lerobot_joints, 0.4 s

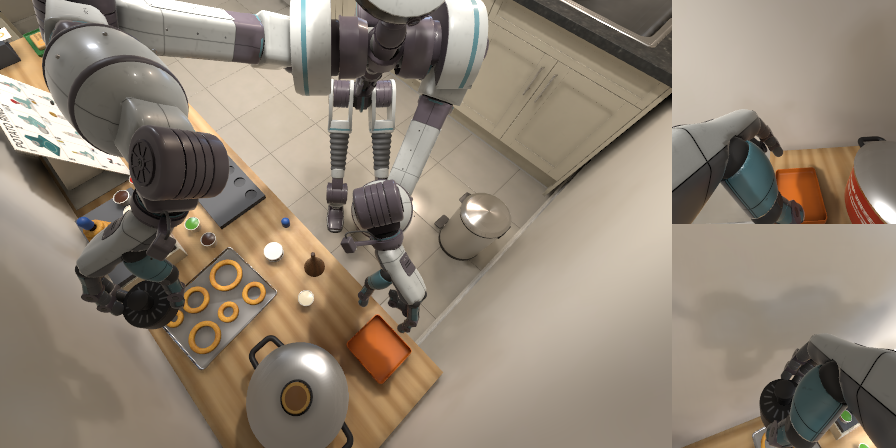R joints -10 125 58 102 -106 100 -49, 764 -439 1238, 41 1 -91, 3 -100 0, 66, tips 21 14 153, 29 101 154, 6 100 154. L joints 71 -18 -22 112 -37 -116 64, 758 -35 1035, 39 -26 -89, -59 -81 -2, 51, tips 22 -9 153, 22 -107 154, 8 -54 93. Torso joints 369. Base. Camera 872 -159 1736, -43 3 -90, 3 100 2
{"right_j1.pos": -9.5, "right_j2.pos": 124.8, "right_j3.pos": 57.8, "right_j4.pos": 102.4, "right_j5.pos": -106.2, "right_j6.pos": 100.0, "right_j7.pos": -48.9, "right_grip.pos": 55, "right_thumb_x.pos": 21.1, "right_thumb_y.pos": 14.1, "right_thumb_z.pos": 153.3, "right_index_x.pos": 28.9, "right_index_y.pos": 100.8, "right_index_z.pos": 154.4, "right_middle_x.pos": 6.1, "right_middle_y.pos": 100.1, "right_middle_z.pos": 154.4, "left_j1.pos": 70.5, "left_j2.pos": -17.5, "left_j3.pos": -22.4, "left_j4.pos": 111.8, "left_j5.pos": -37.2, "left_j6.pos": -115.7, "left_j7.pos": 63.5, "left_grip.pos": 43, "left_thumb_x.pos": 21.6, "left_thumb_y.pos": -9.1, "left_thumb_z.pos": 153.4, "left_index_x.pos": 21.7, "left_index_y.pos": -106.8, "left_index_z.pos": 154.5, "left_middle_x.pos": 8.5, "left_middle_y.pos": -54.3, "left_middle_z.pos": 93.1, "t1.pos": 369.1, "forward.pos": 0.0, "left.pos": 0.0, "turn_left.pos": 0.0}

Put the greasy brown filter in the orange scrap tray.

{"right_j1.pos": -9.5, "right_j2.pos": 124.9, "right_j3.pos": 57.7, "right_j4.pos": 102.1, "right_j5.pos": -105.8, "right_j6.pos": 100.4, "right_j7.pos": -48.9, "right_grip.pos": 43, "right_thumb_x.pos": 24.4, "right_thumb_y.pos": 53.0, "right_thumb_z.pos": 146.0, "right_index_x.pos": 28.3, "right_index_y.pos": 74.7, "right_index_z.pos": 150.4, "right_middle_x.pos": 7.0, "right_middle_y.pos": 87.1, "right_middle_z.pos": 151.4, "left_j1.pos": 82.7, "left_j2.pos": -13.4, "left_j3.pos": -26.7, "left_j4.pos": 98.4, "left_j5.pos": -18.1, "left_j6.pos": -114.0, "left_j7.pos": 70.4, "left_grip.pos": 43, "left_thumb_x.pos": 21.6, "left_thumb_y.pos": -8.9, "left_thumb_z.pos": 153.3, "left_index_x.pos": 21.7, "left_index_y.pos": -107.0, "left_index_z.pos": 154.5, "left_middle_x.pos": 8.4, "left_middle_y.pos": -53.6, "left_middle_z.pos": 93.1, "t1.pos": 370.1, "forward.pos": 0.2, "left.pos": 0.1, "turn_left.pos": 0.0}
